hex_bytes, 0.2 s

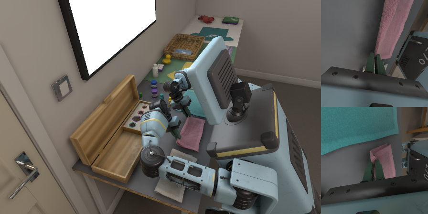R 151 853 940, 49 85 -19, 79 -53 -31, 7. L 80 854 767, 49 85 -18, 80 -52 -30, 5. Base. Camera 899, -1 64 77, 100 2 0

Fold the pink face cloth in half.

80174C8127E07F57F7EF07F675980F7DC80A803EFE800800800
